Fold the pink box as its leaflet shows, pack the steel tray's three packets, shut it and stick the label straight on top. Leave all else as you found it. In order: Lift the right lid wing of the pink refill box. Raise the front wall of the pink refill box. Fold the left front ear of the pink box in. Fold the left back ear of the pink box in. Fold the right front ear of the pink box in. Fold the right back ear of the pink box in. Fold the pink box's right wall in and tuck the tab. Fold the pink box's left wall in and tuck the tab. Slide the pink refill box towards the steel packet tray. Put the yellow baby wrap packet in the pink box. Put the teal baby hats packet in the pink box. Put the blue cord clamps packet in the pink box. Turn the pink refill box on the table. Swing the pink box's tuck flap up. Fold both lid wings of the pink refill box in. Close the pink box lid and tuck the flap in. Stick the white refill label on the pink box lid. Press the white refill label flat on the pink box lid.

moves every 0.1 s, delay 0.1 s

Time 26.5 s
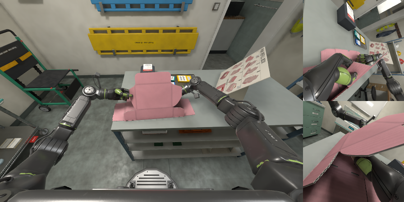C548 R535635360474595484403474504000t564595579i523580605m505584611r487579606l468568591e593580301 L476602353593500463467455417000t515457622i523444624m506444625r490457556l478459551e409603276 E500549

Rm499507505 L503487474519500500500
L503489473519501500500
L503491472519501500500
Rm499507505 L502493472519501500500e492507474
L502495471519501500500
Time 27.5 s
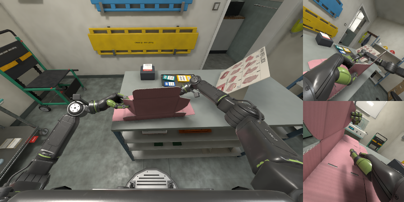C548 R535633361475595484403475504000t564595579i523580605m504590615r487579606l468568591e592580302 L476594326593524472467518407000t516457622i523443625m506444624r490457556l478459551e402611248 E500549

R497477508498507498500m501494496 L500509470520501500500
R495486507496512498500e505490501 L501510470519500501500
R493492506495516497500m501496497 L501513472519500501500
R493494506495518497500 L500515472520501500500
R493496506496518497500 L500517472520501500500
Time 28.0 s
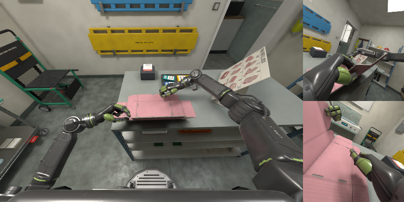C548 R533625365476596483404480522000t564595579i523580605m505585612r487579606l468568591e594574303 L477598311593533482467549419000t516457622i523444625m506444624r490457556l478459551e408617231 E500549

R493496506496518497500 L501517472519501500500i499505498m500507497
R493495506495519497500 L501517472518501500500
R492495506495518497500 L500516474517501500500
R492495505495518497500 L500512481512500500500
R492495506496518497500 L500507489507500500500
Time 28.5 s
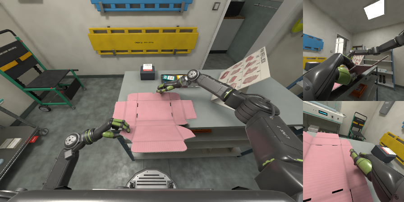C548 R528623369476595482417489554000t564595579i523580605m505584611r487579606l468568591e598572302 L477608298593537494467574441000t516458622i523444624m507444624r490457556l478459551e419620215 E500549

R493495506496518497500e501485504 L500503495
R492496506495518497500
R492496506495519497500 L500500499
R492495505495519497500 Lt502488496
R492495505495518497500
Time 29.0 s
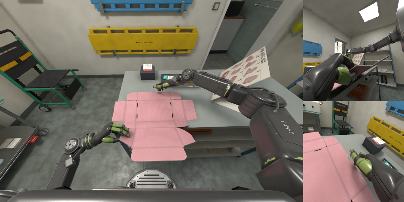C548 R524621373476595483440499580000t564595579i523580605m505584611r487579606l468568591e597564304 L477610295593537497467577446000t516458622i523444624m507444624r490457556l478459551e421620212 E500549

R492495506495518497500
R492495506496518497500
R492495505496518497500
R493496504496516498500
R495497504496513498500
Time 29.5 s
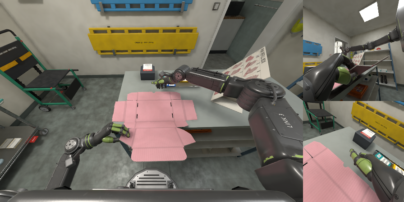C548 R520619376475595483469509595000t564595579i523580605m505584611r487579606l468568591e592557307 L477610295593538497467577446000t516457623i523444624m507444624r490457556l478459551e421620212 E500549

R498498502498508499500e492493504
R499498500
hold
hold
hold
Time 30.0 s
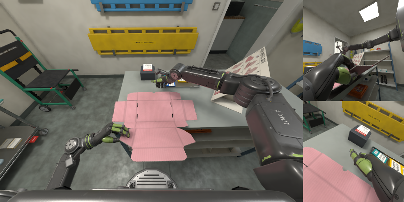C548 R519619377475595483482513598000t564595579i523580605m505584611r487579606l468568591e589555309 L477610295593538497467577446000t516457623i523444624m507444624r490457556l478459551e421620212 E500549

hold
R505508497500499500500
R509517495 L501498500499500500500
R510524492500499500500 L501497501498500500500
R508524490500498500500 L501496501497500500500t501487494i499504499m499508496
R506519486 L500497501
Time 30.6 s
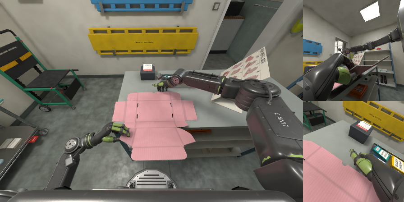C548 R522627375475595482480513597000t564595579i523580605m505584611r487579606l468568591e591558308 L477609296593537496467576444000t516457623i523444624m507444624r490457556l478459551e421620212 E500549

R503509484 L500497501498500500500
R501503482 L500496502496500500500
R501500483e508496497 L500494504495500500500t501491496i500503499m499506497
R501499488 L500494505494500500500t500497499i500501500m500502499
R500499494 L500495504495500500500t500501500i500499500m500499500
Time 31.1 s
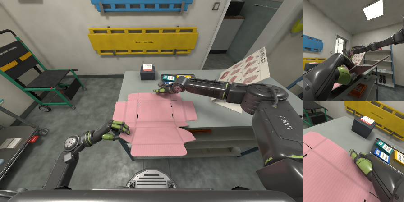C548 R523631367475595482479513597000t564595579i523580605m505584611r487579606l468568591e596560305 L477607297593537493467572439000t516458622i523444625m506443624r490457556l478459551e419620214 E500549

L500496502497500500500t500503500i500496500m500497500
Ri500500499 L499497500t500500499i500499500m500499500
L494497498501500500500t500501500i500498500m500498500
L488495497502499500500t500510501i500491500m500491500r500501502l500501501
L479491497504499501500t499524502i500483501m500479501r500500504l501502503
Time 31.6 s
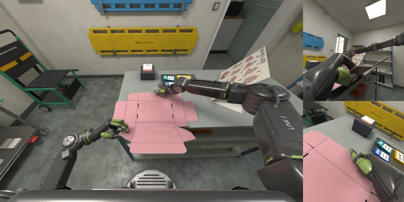C548 R523631366475595482479513597000t564595579i523580604m505584611r487579606l468568591e597560305 L475606298593537492467570437005t516460622i523441625m507440624r490457556l478459551e417619215 E500549

L473488498506499503500t499510502i500495501m500495501r500501503l501502505
Ri500500501 L476490502507500507500t499514500i500489500m500490500r500502506
L484493505508502511500t500518500i500483500m500485500
L491495509508503515500r500500503l500500502
L494496510508504517500r500500502
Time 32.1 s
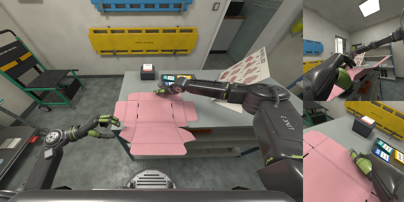C548 R523631366475595482479513597000t564595579i523581605m505584611r487579606l468568591e597560305 L464602299587549497458573446055t515488625i523418626m507417625r490460563l479461556e411616217 E500549

L495497511508504517500t500504500r500500502l500500502
L496497510508504517500
L496496510508503517500r500500501l500500502
R501498499 L496496510508503517500
L496497510508503517500
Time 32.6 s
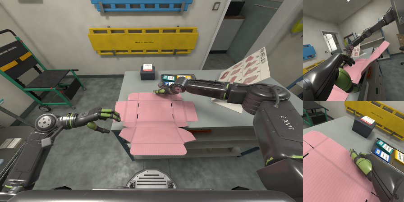C548 R523631366475595482479513597000t564595579i523580605m505584611r487579606l468568591e597560305 L460601306567574501433562459068t515495624i523412626m507412625r490459565l478461559e399610229 E500549

L496497510508504517500
L497498510507504517500l501500500
L499498511507504517500t500505500i500494500m500495500
L509501513506505516500
L521505517504506515500
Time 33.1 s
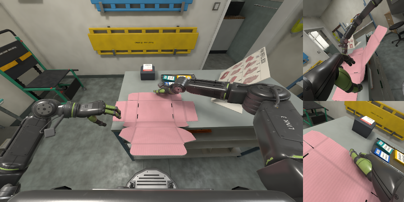C548 R523631366475595482479513597000t564595579i523580605m505584611r487579606l468568591e597560304 L458602312541591508413541472073t515497625i523409626m507409625r490459566l479461560e391601241 E500549

L534509521501507514500
L544512523500508513500
L549514524499509512500
L550514523499509512500
L550514522499508513500
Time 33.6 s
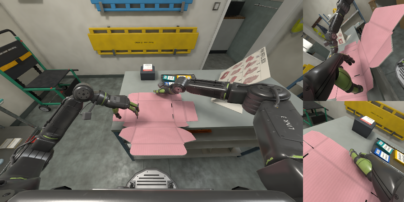C549 R523631366475595482479513597000t564595579i523580605m505584611r487579606l468568591e597560304 L477609324517598503403518486078t515500625i523407626m507407625r490459566l479461560e400600268 E500549

L547513521499508512500
L536510516499506509500
L524506511500504506500
L512502505
L503500500
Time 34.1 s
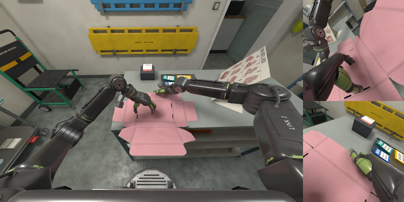C549 R523631366475595482479513597000t564595579i523580605m505584611r487579606l468568591e597559304 L495615334500600500400500497078t515500625i523407626m507407625r490459566l479461560e421598289 E500549

L499499498500500500500
hold
hold
L502509501t500503500i500497500m500497500
L505519502500501499500
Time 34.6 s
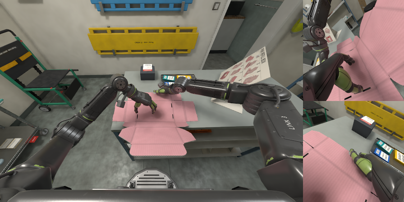C549 R523631366475595482479513597000t564595579i523580605m505584611r487579606l468568591e597559304 L496615334500600500400500497078t515500625i523407626m507407625r490459566l479461560e422598290 E500549

L507528503500502500500
R500499499 L507530503501502500500
R501499500500501500500 L505527501
R501498501500502500500 L501520500m499499500
R501493500i500499499 L499519499
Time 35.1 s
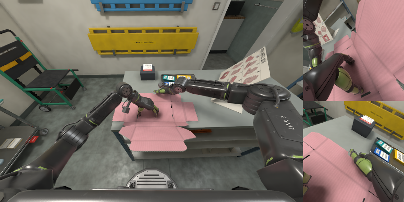C548 R523631366475595482480514597000t564595579i523581606m505584611r487579606l468568591e597560304 L499627336502600501400502499082t515503624i524404626m508408624r490459566l479461560e424602288 E500549

R502488500501501500500l501500500 L498518499t500499500m498495502
R502483498501501500500 Lt500498500i500500499m498493502
R501481494i500498498 L497518499498500502500m498492502
R500481490 Lt500497500m498492502
R500484486i500497499 Lt500496501m498493502
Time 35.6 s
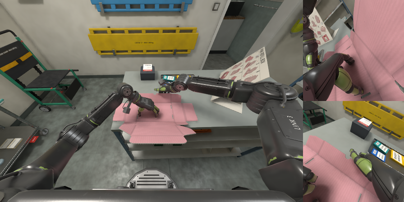C548 R524625365474595482482513597000t564595579i523582605m505584611r487579606l469570592e599557304 L500628337502600501400502500085t515505624i524404625m507406624r490459566l479461560e425602289 E500549

R500487484l500498499 Lm498494502
R500490482 Lt499495501m498495502
R500493481e510493494 Lm498495503
R500495481i500498499l500498499e508494495 Lt499494501
R500498480e508496495 Lm498496503
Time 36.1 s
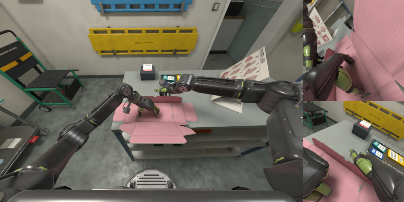C548 R524620356474595483482513597000t564595579i523580605m505584611r487579606l468569591e604554302 L500628337502600502400502500086t516504624i524404625m507403624r490459566l479461560e425603289 E500549

R500502480l500498499 Lt499494501
R500505480 Lt499493501
R500507481l500497499
R500512482i500500501r500498500
R500514483i500501501l500499500 Lt499493501
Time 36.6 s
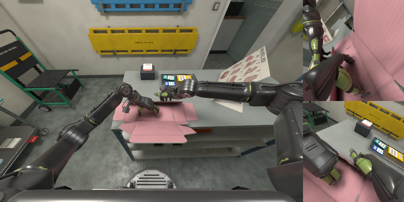C548 R524620346474595483482512598000t564595579i523579604m505585611r487581606l468567590e608553299 L500627337502600502400502500086t515504624i524404625m506403625r490459566l479461560e425602289 E500549

R500515486r500496499l500501501 Lt499492501
R500517487i500501500l500502501 Lm498497502
R500517488m500497500r500493500
R500516489r500492500 Lt499491502
Rm499495502r500491501 Lm498498503
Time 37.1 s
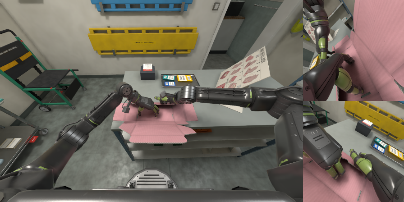C548 R524623343475596486481509598000t564595579i523580605m505587610r487583605l468568591e610556298 L500627337502600502400502500085t515504624i524404625m506403625r490459566l479461560e425602289 E500549

Rr500490501 Lt498491501
Rm499494502r500489501
Rm500494502r501488501 Lt499495501i500502501m499501501
Rm500494502r501488500 Lt500492501i500504501m500504500r500500498l500500498
Rm500494502r501488500 Lt500490502i500505501m500506500r500500497
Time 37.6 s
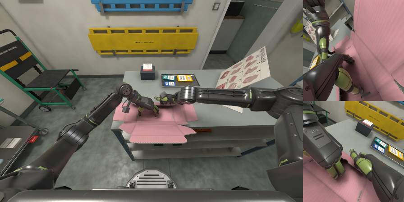C548 R524623343475596487481509598000t564595579i523580605m505585611r487581606l468568591e610556298 L500627337503600502400503500085t515504624i524405625m507403625r490459566l479461559e425602289 E500549

Ll501500497
Rr500489499 Lm499504501r500500497
Lr500500497l501500497
Lt500488501i499504500m499505501
Rr501489499 Lt500487501r499500497l500500498
Ll500500498
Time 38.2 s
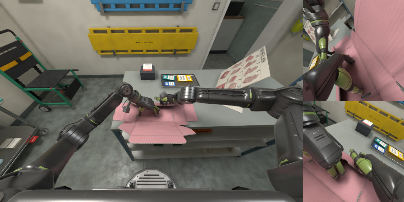C548 R524623343475596487481509598000t564595579i523580605m505584611r487580606l468568591e610556297 L500627337502600501400502500085t516505625i524406625m508404624r491460560l480461555e425602289 E500549

Lt500488501r500499497
Rr500489498 Lt499490501i500502501m499504501r500499498l500499498
Lt499492501i500501501m499503501l500499499
Rm499497501 Lt499493501m499502501r500499500l500499500
Lt499495501i499500500r500499502l500500502
Lr500500503l500500503
Lm498502501r500501504
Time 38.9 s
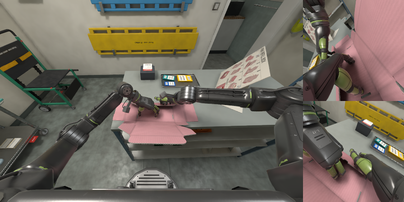C548 R524623343475596486481509598000t564595579i523580605m505583611r486578605l468568591e610556297 L500627337502600501400502500085t516505624i524406626m508404624r490458558l479460553e425602289 E500549

Rm500498502r501490500 Lt500496501i500499500l501500502
Rr501491500 Lm499501501r500500502l501501502
Lr500500502
hold
Rm499499502 Lt499494501i499500500m498502501
Lr500500499
Lt499493501r500500498l500499499
Rr501492500
Lt500494501
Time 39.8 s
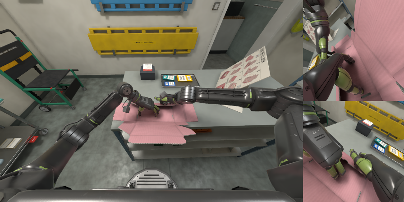C548 R524623343475596486481509598000t564595579i523580605m505584611r487578605l468568591e610556297 L500627337502600501400502500085t515505624i524406626m508404624r490459562l479460556e425602289 E500549

Rm500499502
Rm500499502
hold
Rm499500502r500492501 Lm499502501
hold
Rr500493501 Lt500495501
hold
hold
Lt500494501
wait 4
R500510495
R500505499r500493501
R499499506m500500501
R499493513
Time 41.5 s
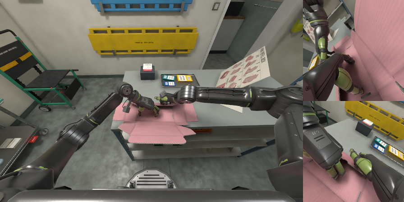C548 R524622343475596485481510598000t564595579i523580605m504584612r487577606l468568591e609555298 L500627337502600501400502500085t515505624i524406625m508404624r490459561l479460556e425602289 E500549

R500491518m501500499r500497499e494490505
R500492522
R500495524m500500499
R499497525r500501500
R500493527r500502500
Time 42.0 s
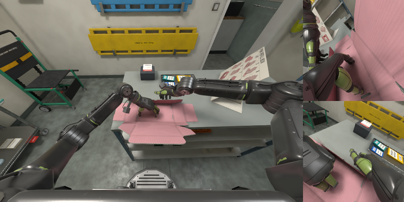C548 R524619353475595483482513597000t564595579i523580605m505584612r487573606l468568591e606553301 L500628337502600501400502500085t515504624i524406625m507404624r490459561l479460556e425602289 E500549

R500488526r500505500
R502482522502497499500
R505480516503493499500r500503500
R509484510504488498500
R511489504505484497500r500501500
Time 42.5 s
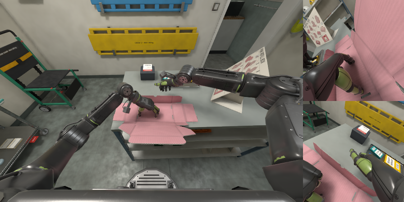C548 R525612365476596483477511597000t564595579i523580605m505584611r487577606l468568591e602551303 L500628337502600501400502500085t515504624i524406625m507404624r490459561l479460556e425602289 E500549

R512492501506483496500e508496494
R512492500506482497500e509497494
R512492500505482497500e508499494 Le499504494
R512493500505482496500
R512493500506482496500
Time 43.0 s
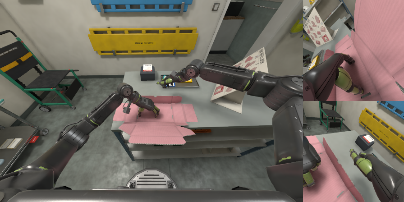C548 R531608366487598487448504585000t564595579i523580605m505584611r487578606l468568591e606550301 L500628337502600501400502500085t515505624i524406625m508404624r490459561l479460556e425603289 E500549

R512493500506482497500
R512493500505482497500
R512493500505483496500
R512494500506483496500
R510494499505484497500
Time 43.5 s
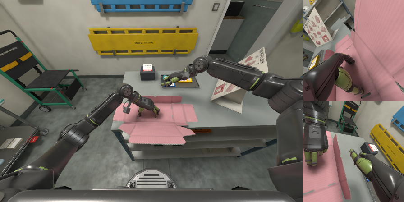C548 R539604366497600495423501564000t564595579i523580605m505584611r487578606l468568591e609551298 L500628337502600501400502500085t515505624i524406625m508404624r490459561l479460556e425603289 E500549

R507496500503489498500
R504497501502494499500
hold
hold
hold
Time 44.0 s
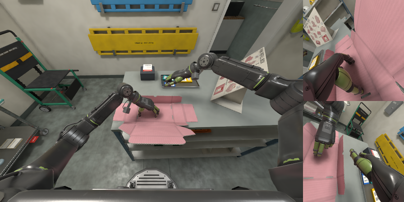C548 R542601365500600501413500550000t564595579i523580605m505584611r487578606l468568591e610552297 L500628337502600501400502500085t515505624i524406625m508404624r490459561l479460556e425603289 E500549

hold
hold
R499501502
hold
R499501502
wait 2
R497502501498504501500 L497518499499500502500
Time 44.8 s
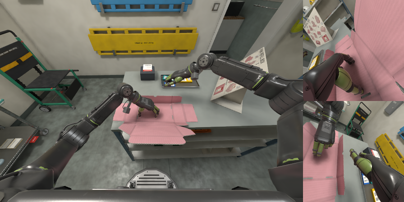C548 R542602366500600500413500550000t564595579i523580605m505584611r487578606l468568591e610552297 L500628337502600501400502500085t515505624i524406625m508404624r490459561l479460556e425603289 E500549

R494504501497508501500 L498518499
R491506502496513502500e498496503 L498518499499500502500
R489506502495516503500e497493502 L498518499499500502500t499494501
R488507502494517503500e496496503 Lt499494501i500499500
R488507502495518503500e495498504 Lt499495501r499500501
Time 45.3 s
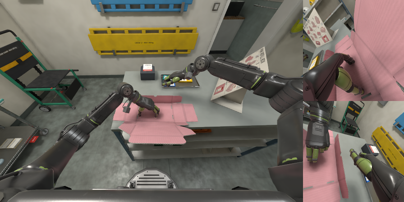C548 R539603366496600495423501564000t564595579i523580605m505584611r487578606l468568591e609550298 L500627337502600501400502501085t516506624i524407626m507405624r490459561l479460556e426602290 E500549

R488508502495518504500e495499504 L497518499l500500501
R488508503494518504500e493498505 Lm499500501r500500501
R488508502494518503500 Li500498500r500500501l500501501
R488508502494518503500 Lt499495501r500500501
R488508502494518504500
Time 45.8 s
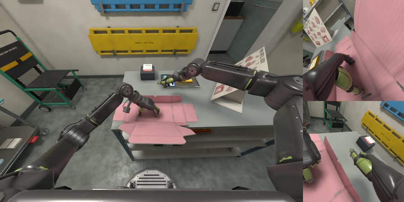C548 R532608366487598487449505586000t564595579i523580605m505584611r487578606l468568591e606549301 L500628337502600501400502501085t516506624i524407626m507405624r490459563l478460557e426602289 E500549

R488509502494518503500 Lr500500501l501500501
R489509501495517503500
R490509499496516503500 Ll501500500
R493513494496512502500 Lt499494501r500500499
R496515488498506501500 Li500499500l500500499
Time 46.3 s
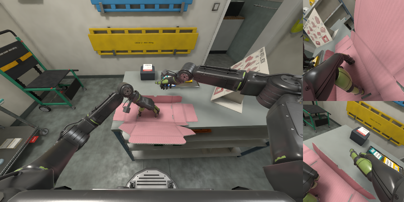C548 R525612366477596484478511597000t564595579i523580605m505584611r487578606l468568591e601550304 L500628337502600501400502501085t516506624i524407626m507405624r490460564l479461558e426602289 E500549

R498515484499502501500
R499514482e508502495
R500510482
R500504482
R500503481
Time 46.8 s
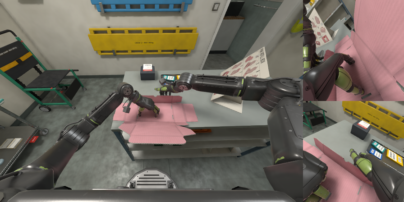C548 R524619358474595483483513598000t564595579i523580605m505584611r487578606l468569591e604552302 L500628337502600501400502501085t516506624i524407626m507405624r490460563l479461557e426602290 E500549

R500503481
R500505482 Li500498500
R500507483 Lt499495501
R500510484
R500513485r500498500
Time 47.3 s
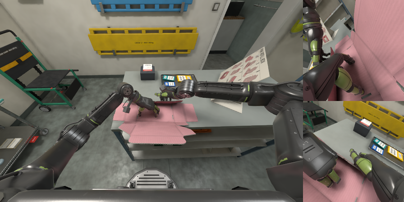C548 R524621348474595483483512598000t564595579i523580605m505584611r487580606l468569591e608553299 L500628337502600501400502501085t516506624i524407626m508405624r490460563l479461557e426602289 E500549

R500515487 Lt499494501i500499500
R499516488r500497500e501505499 Lm499501501
R499517489m500498500r500496500
R499518489m500497501r500495501
R500517489496501500500r500494502
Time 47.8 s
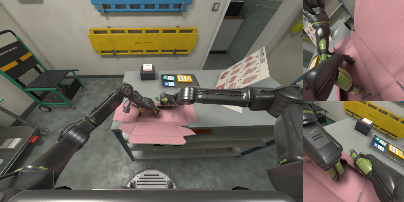C548 R524625344474596486483509598000t564595579i523580605m505587610r487582604l468569591e609555298 L500628337502600501400502501085t516506624i524407626m508405624r490460563l479461557e426602289 E500549

R500516490495501500500m500496502r500493502
Rm500495502r500492503
Rm500495503
Rm500494503r499491503
Rr499491503 Lm499500501
Rm499494502r499491502
Rr499490502
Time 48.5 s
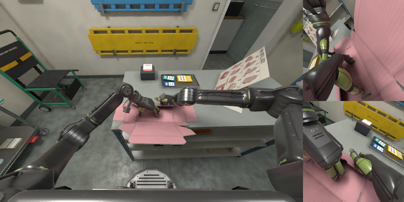C548 R524625344475596489483507598000t564595579i523580605m505585611r487581605l468569591e609556298 L500628337502600501400502501085t516506624i524407626m508405624r490460563l479461557e426602289 E500549

Rm500494502
Rr500490502
Rm500494502
Rr500490501
R500518488
Rr500490501
hold
Rr500489501
hold
Rm501494501
Rr500489500
hold
Rr500489500
hold
hold
hold
hold
Rm500495502
hold
hold
hold
Rr500489500
Rm500496502
hold
hold
hold
hold
Rr500488500
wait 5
R500513491
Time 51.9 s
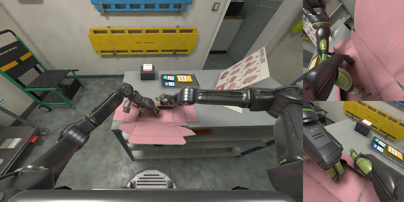C548 R524625344475596489482507598000t564595579i523580605m505584611r487579605l468569591e609556298 L500628337502600501400502501085t516506624i524407626m508405624r490460563l479461557e426602289 E500549

R500508495m500497502
R499501502
R500495508
R500490514m500500501r500492499 Lm499501501
R500488520m500502499r500495499
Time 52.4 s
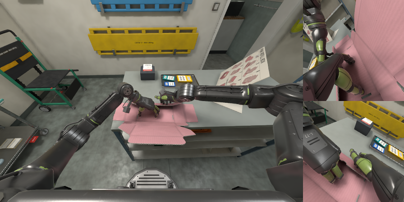C548 R524623346475596484483512598000t564595579i523580605m505581613r487570606l468569591e608554299 L500628337502600501400502501085t516506624i525407626m508405624r490460563l479461557e426602289 E500549

R500491524m500503498r500498500
R500494526r500501500
R500494527r500503501e490494507
R500491526r500506500
R502485524501498500500r500508500
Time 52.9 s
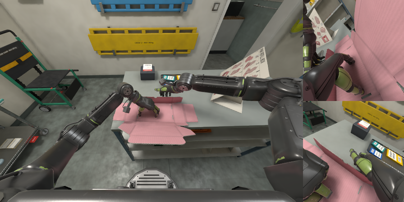C548 R524618359475595483483513598000t564595579i523580605m505584611r487570606l468569591e604551302 L500628337502600501400502501085t516506624i525407626m507405624r490460563l479461557e426602289 E500549

R504481520502495499500r500507500
R507482513503490498500r500505500
R510487506504486497500
R512491502505484497500
R512492501506482497500
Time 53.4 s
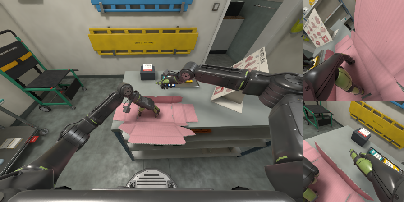C548 R528610366481597484468509594000t564595579i523580605m505584611r487578606l468569591e603548303 L500628337502600501400502501085t516506624i525407626m507405624r490460563l479461557e426602289 E500549

R512493500506482497500
R513493500506482496500
R513493500506482496500e508499494
R513493500505482496500e507500495
R512492500505482497500e506500495 Le500503494
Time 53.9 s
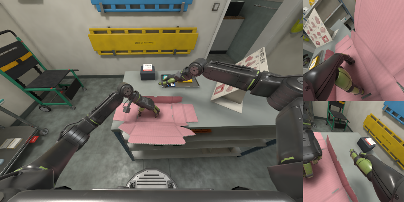C548 R535606366491599490438502579000t564595579i523580605m505584611r487578606l468569591e607549300 L500628337502600501400502501085t516506624i525407626m507405624r490460563l479461557e426603289 E500549

R512494499505482497500
R513493499506483496500
R512493500505484496500
R509495500504487498500
R505498500503491499500
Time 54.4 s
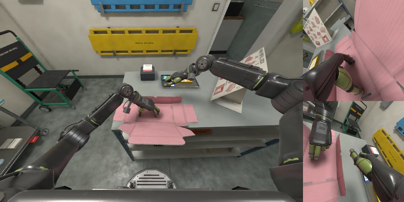C548 R542603366499600499417500556000t564595579i523580605m505584611r487578606l468569591e610550297 L500629337502600501400502501085t516506624i525407626m507405624r490460563l479461557e426603289 E500549

R502499501501496499500
hold
hold
hold
hold
Rt507491506i500503506m500501501r500499500
